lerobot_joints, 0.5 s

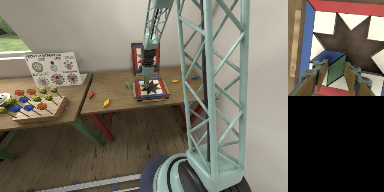R joints -7 33 118 -3 20 -80, 739 87 49, 16 0 -99, -99 0 -16, 43. Torso joints 25. Base. Camera 58 199 652, 66 -9 -75, -13 -99 0
{"j1.pos": -7.4, "j2.pos": 33.2, "j3.pos": 117.6, "j4.pos": -2.6, "j5.pos": 20.3, "j6.pos": -80.3, "grip.pos": 25, "t1.pos": 24.9, "forward.pos": 0.0, "left.pos": 0.0, "turn_left.pos": 0.0}

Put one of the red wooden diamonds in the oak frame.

{"j1.pos": -7.6, "j2.pos": 32.3, "j3.pos": 117.6, "j4.pos": -2.6, "j5.pos": 21.2, "j6.pos": -80.2, "grip.pos": 25, "t1.pos": 24.9, "forward.pos": 0.0, "left.pos": 0.2, "turn_left.pos": 0.0}
